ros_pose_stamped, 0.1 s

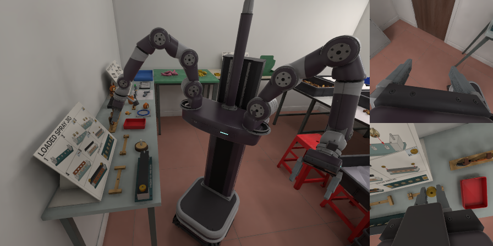R 359 -491 158, 23 -24 -94, -74 -67 -1, 26. L 260 434 182, 73 -13 -67, -29 -95 -14, 94. Base. Camera 844 311 650, -71 -48 -51, -58 81 4
right_pose: {position: {x: 0.3587, y: -0.4906, z: 0.1583}, orientation: {x: 0.901, y: -0.400, z: 0.154, w: 0.065}}
right_gripper: {position: 0.0258}
left_pose: {position: {x: 0.2605, y: 0.4338, z: 0.1821}, orientation: {x: -0.899, y: 0.161, z: -0.408, w: 0.003}}
left_gripper: {position: 0.0940}
base: {forward: 0.0000, left: 0.0000, turn_left: 0.000}

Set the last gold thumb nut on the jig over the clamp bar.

right_pose: {position: {x: 0.3734, y: -0.4587, z: 0.1579}, orientation: {x: 0.967, y: -0.200, z: 0.139, w: 0.077}}
right_gripper: {position: 0.0001}
left_pose: {position: {x: 0.2604, y: 0.4338, z: 0.1822}, orientation: {x: -0.898, y: 0.161, z: -0.408, w: 0.003}}
base: {forward: 0.0000, left: -0.0001, turn_left: 0.000}
